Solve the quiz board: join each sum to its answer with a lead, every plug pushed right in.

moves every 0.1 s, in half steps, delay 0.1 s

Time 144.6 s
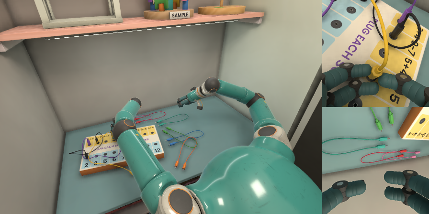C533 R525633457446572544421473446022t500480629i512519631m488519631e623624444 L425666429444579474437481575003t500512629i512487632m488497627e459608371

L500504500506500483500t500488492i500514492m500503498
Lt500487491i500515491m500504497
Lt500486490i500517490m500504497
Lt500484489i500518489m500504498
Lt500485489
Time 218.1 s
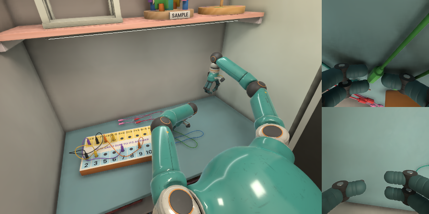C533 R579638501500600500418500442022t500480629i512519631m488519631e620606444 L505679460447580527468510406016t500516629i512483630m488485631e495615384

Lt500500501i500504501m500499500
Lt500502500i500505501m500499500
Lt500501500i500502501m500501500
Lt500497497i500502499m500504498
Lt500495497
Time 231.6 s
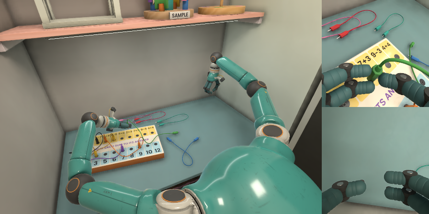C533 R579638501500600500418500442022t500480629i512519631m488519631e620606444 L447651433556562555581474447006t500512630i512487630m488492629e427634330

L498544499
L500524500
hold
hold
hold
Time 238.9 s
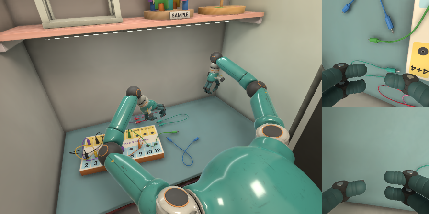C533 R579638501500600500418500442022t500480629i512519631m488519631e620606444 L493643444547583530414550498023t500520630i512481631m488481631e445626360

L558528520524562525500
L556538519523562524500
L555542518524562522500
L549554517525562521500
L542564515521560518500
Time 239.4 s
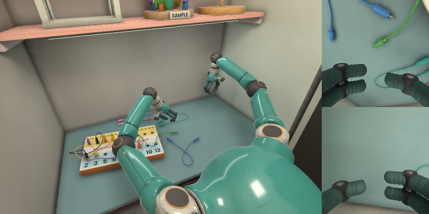C533 R579638501500600500418500442022t500480629i512519631m488519631e620606444 L508653449543587522422524557023t500520630i512481631m488481631e456627370

L529562511515542514500
L515550507507520507500
L504530500503508502500
hold
L500500500
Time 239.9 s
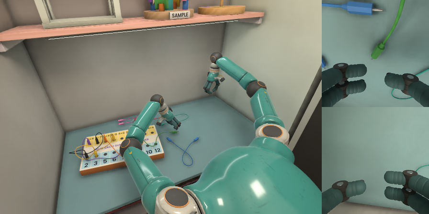C533 R579638501500600500418500442022t500480629i512519631m488519631e620606444 L513666451541589519439511578023t500520630i512481631m488481631e462633373

hold
hold
L500510500498500496500
L500522500498502492500
L500530500498504485500
L501534498497504482500
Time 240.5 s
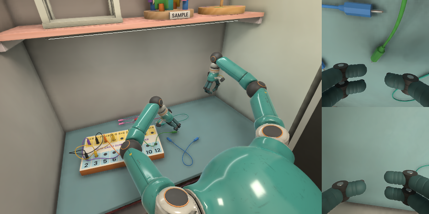C533 R579638501500600500418500442022t500480629i512519631m488519631e620606444 L514669451545587518440515579023t500520630i512481631m488481631e462635372

L503534499498502485500e498524492
L503532499498502489500
L500528500
L502522501
L500512500
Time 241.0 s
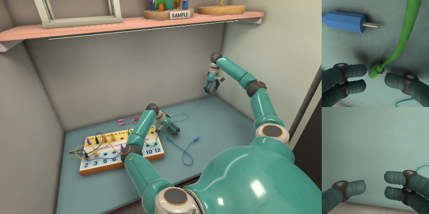C533 R579638501500600500418500442022t500480629i512519631m488519631e620606444 L514678451554583515443522579023t500520630i512481631m488481631e462641371

hold
hold
Lt500496500i500503500m500503500
Lt500494500i500505500m500505500
Li500505500m500505500
Lt500496500i500505500m500505500
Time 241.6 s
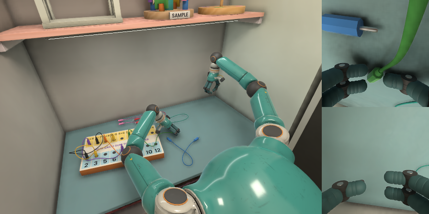C533 R579638501500600500418500442022t500480629i512519631m488519631e620606444 L514679451554583516443522579017t500517630i512483631m488483631e462642371

Lt500497500i500505500m500505500
Lt500497500m500499500
Lt500497497i500503498m500504498
Lt500491493i500508495m500509495
Lt500489491i500510493m500511494
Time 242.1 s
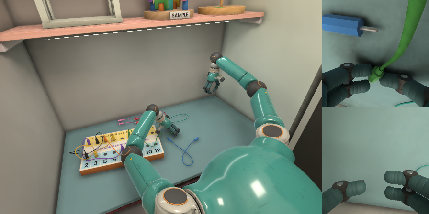C533 R579638501500600500418500442022t500480629i512519631m488519631e620606444 L514679451554583516443522579009t500514630i512488631m488486631e462642371

Lt500491493i500509494m500509495
Lt500491494m500504499
Lt500492496i500511495m500498503
L500498500t500494498i500510496m500495505
L500490500t500495498i500508497
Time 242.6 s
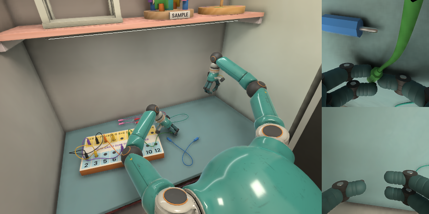C533 R579638501500600500418500442022t500480629i512519631m488519631e620606444 L514679451554583516443522579003t500511628i512488630m488495626e462642371

L500482500t500497498i500507496
L500466500t500498498i500507496m500496502
L499450502t500499499i500506497
L500462500m500496502
L500488500i500506497m500498502
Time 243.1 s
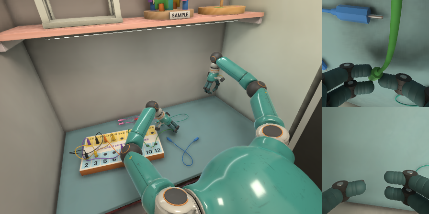C533 R579638501500600500418500442022t500480629i512519631m488519631e620606444 L514671451554583516443522579006t500512629i512488631m488491629e462639371

hold
Lt500497498m500501500
Lt500496498i500507496m500502499
hold
L500498500
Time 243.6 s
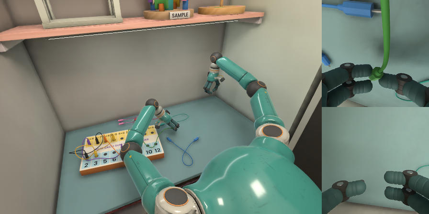C533 R579638501500600500418500442022t500480629i512519631m488519631e620606444 L514670451554583516443522579007t500513629i512488631m488489631e462638372

L498482499
L495460497502500501500
L477432488509502515500
L455408478518506531500
L435406468521508542500e453424477
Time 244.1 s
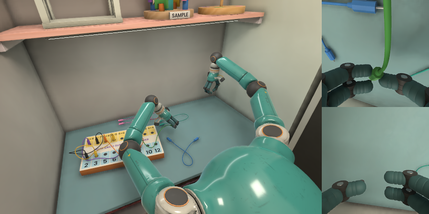C533 R579638501500600500418500442022t500480629i512519631m488519631e620606444 L512661450550585518443517580007t500513629i512489631m488490630e460633371

L419420460520510546500e445428463
L409436454519510548500
L402448452518510550500
L398458452514512549500t500495498m500502500
L396466451511512550500t500496498m500501500
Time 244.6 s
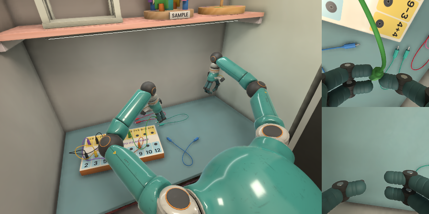C533 R579638501500600500418500442022t500480629i512519631m488519631e620606444 L488641439513593533452477584007t500513629i512489631m488490630e445616361

L395472449509512549500t500495498i500508496m500502500
L393478448507512549500t500496498i500507496m500501500
L391484447502510549500m500499500
L393488448500510548500t500497499i500506496m500498501
L393494448499510547500t500498499e466484426
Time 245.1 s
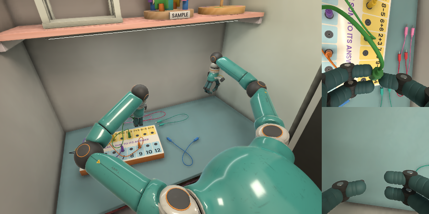C533 R579638501500600500418500442022t500480629i512519631m488519631e620606444 L458633425474587541478453586006t500513629i512488631m488491630e433609344

L393498448496510547500e470486424
L390502449493510548500
L390508449492508547500
L392514450489506547500
L396524451485506550500
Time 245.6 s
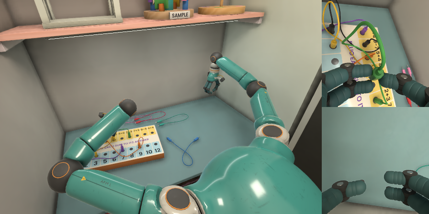C533 R579638501500600500418500442022t500480629i512519631m488519631e620606444 L427633410442570542508454588007t500513629i512488631m488491630e425607322

L422530462487506539500
L451532476491504525500
L478520490494502513500
hold
hold
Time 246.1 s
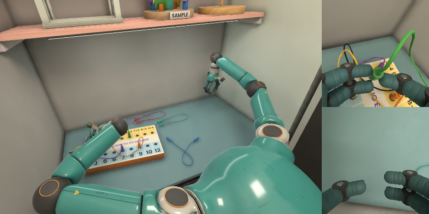C533 R579638501500600500418500442022t500480629i512519631m488519631e620606444 L408640401425554539525469592007t500513629i512488631m488491630e423610311

hold
L500500500
hold
hold
hold
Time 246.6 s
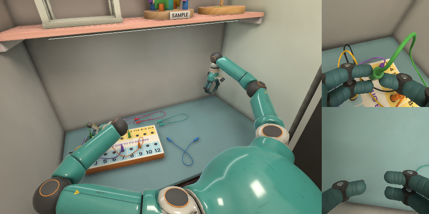C533 R579638501500600500418500442022t500480629i512519631m488519631e620606444 L408640402425553538525469592007t500513629i512488631m488491630e423610311

hold
L523500501497500493500
L547500501491500485500
L548500502485500479500
L538510500483500475500
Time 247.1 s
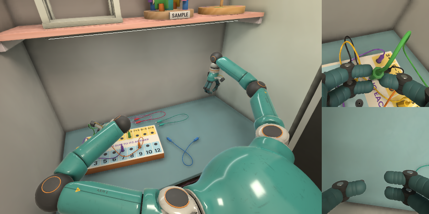C533 R579638501500600500418500442022t500480629i512519631m488519631e620606444 L415640402429561536522471593007t500513629i512489631m488491630e423609313

L523530501483500475500
L512552500483500478500
L504574500490500486500
L502584501e497524501
L500574500
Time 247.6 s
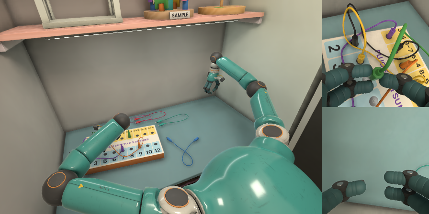C533 R579638501500600500418500442022t500480629i512519631m488519631e620606444 L419653402441576527518480596007t500513629i512489631m488491630e423612318

L500552500
L500528500t500496498i500505498m500502499
L500508500
hold
hold
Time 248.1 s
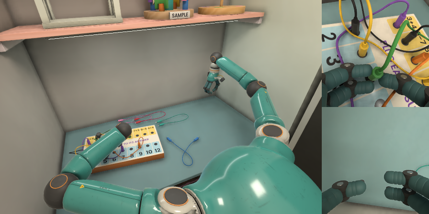C533 R579638501500600500418500442022t500480629i512519631m488519631e620606444 L419663402441576527518479596006t500513629i512488631m488492630e423616318

L500502500
L500506500i500505498
L500508500
L500508500
L500508500498500499500t500493496i500509496m500503498
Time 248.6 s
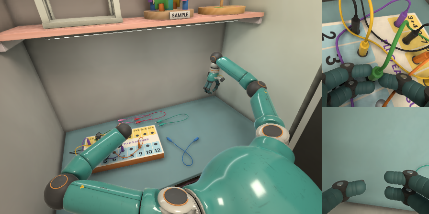C533 R579638501500600500418500442022t500480629i512519631m488519631e620606444 L419664402441576527518479596005t500512629i512488631m488492629e423616318

L500508500495500497500t500491495i500510495m500505498
L500506500493500493500t500492496i500509496m500503499
L502506501492502490500t500491495i500510495m500502499
L502506501493500488500t500490494i500512494m500503499
L500506500493500488500t500491495i500511495m500502500
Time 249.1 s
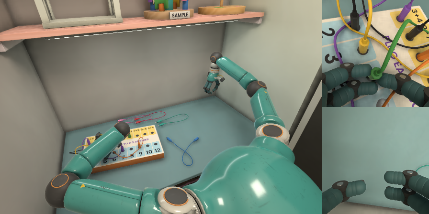C533 R579638501500600500418500442022t500480629i512519631m488519631e620606444 L420666402446581524517483597003t500511629i512488632m488496628e423616319

L501506498491500487500t500489494i500513494m500502499
L501506498491500487500t500488492i500514492m500503498
Lt500486491i500516492m500504498
Lt500485489i500518490m500505497
Lt500483488i500519489m500505497
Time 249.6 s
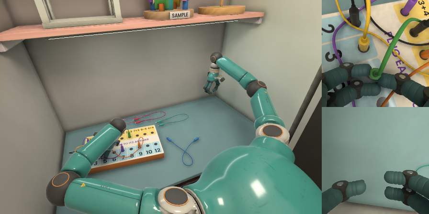C533 R579638501500600500418500442022t500480629i512519631m488519631e620606444 L420666402453586519516487598000t500511629i512487632m488500626e423616320

hold
L501506498i500520489m500504498
L502506501497500501500
L502508501493500503500
L500514500493500503500
L501522498
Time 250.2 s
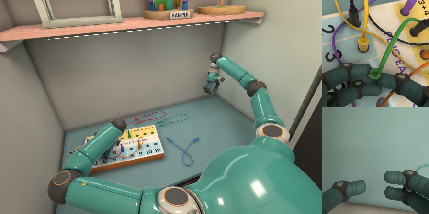C533 R579638501500600500418500442022t500480629i512519631m488519631e620606444 L420667402452586517516489598000t500510630i512487633m488501626e424616321

L501524498
L501522498
L501524498
Li500518490
L502516497t500492494i500512493m500496501
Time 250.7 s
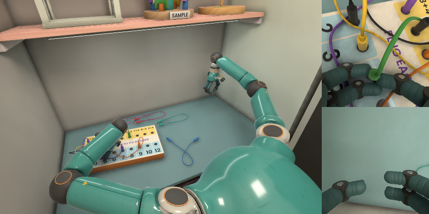C533 R579638501500600500418500442022t500480629i512519631m488519631e620606444 L420668402451585517516489598000t500510628i512487632m488502626e424617322

L502510497t500506500i500497497m500484504
L502504497t500518502i500489498m500473505
L501494498t500520503i500486499m500478503
L500482500i500486500m500483502
L498476499502500504500t500506501i500493500m500489501
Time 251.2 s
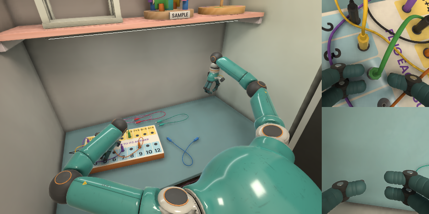C533 R579638501500600500418500442022t500480629i512519631m488519631e620606444 L420668402452586516516491598027t500524630i512478630m488481630e424617322

L497476493515500517500m500495500
L496480491529502533500m500498500
L496482488535502539500t500499499
L498484489534502536500
L499490494521502523500
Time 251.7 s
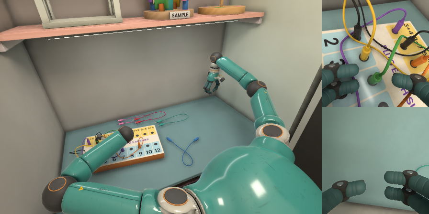C533 R579638501500600500418500442022t500480629i512519631m488519631e620606444 L419662400436570531520477595041t500530630i512472630m488472630e423616316

hold
hold
L500500500
L501496498
L510482495
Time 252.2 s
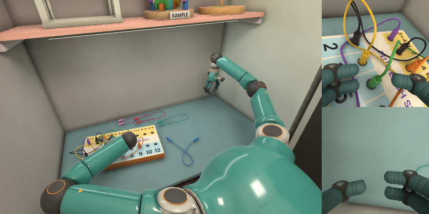C533 R579638501500600500418500442022t500480629i512519631m488519631e620606444 L419660400430560537524470593041t500529630i512472630m488472630e422617314

L522464488
L540436478
L554412471
L560402469e506450506
L558410473504498498500t500496500i500504500m500504500e513442513
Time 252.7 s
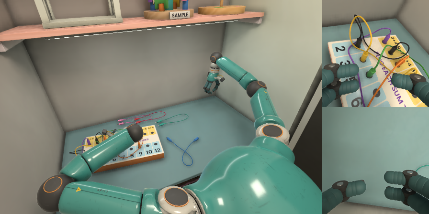C533 R579638501500600500418500442022t500480629i512519631m488519631e620606444 L429644394430560538524470592040t500529630i512472630m488472630e423611314

L553440491517486487500t500495500i500505500m500505500e514450523
L548478514534472477500e511474538
L547498527543466470500i500505500m500505500e513486546
L551504532544464469500t500498499i500505500m500505500e516474546
L556502535545464467500e524464548
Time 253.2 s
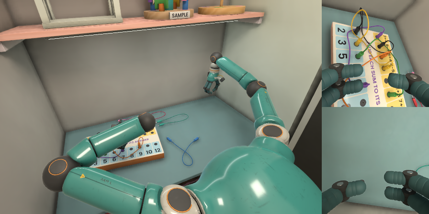C533 R579638501500600500418500442022t500480629i512519631m488519631e620606444 L443634396433563540498445583030t500524630i512478630m488478630e426601322

L559504538545464467500t500497500e527464550
L559508538543462466500t500502500i500500501m500500501e528474553
L559508538544462464500t500498499i500503499m500503499e530478553
L562510537543462463500t500498500i500501500m500501500e533476549
L562510537541460465500t500496499i500503499m500503499e535482553
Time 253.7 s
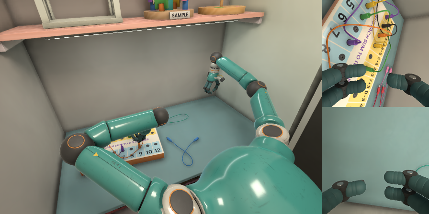C533 R579638501500600500418500442022t500480629i512519631m488519631e620606444 L459636406439566544452425546024t500522629i512481630m488481630e433593336

L561512539540460464500t500498501i500499501m500499501e538486552
L561514539540460464500e535500553
L562516540541460462500e534514555
L562518540539460461500m500499500e537508550
L561522539538460463500e541504547
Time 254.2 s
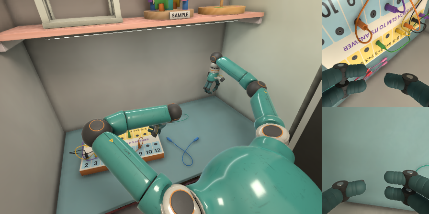C533 R579638501500600500418500442022t500480629i512519631m488519631e620606444 L476640417445569547420440494022t500520630i512481631m488481631e444591351

L560524536538458463500e539512546
L560528536536458462500e538528548
L557532537535458460500
L556540535535458460500
L554548534535458460500
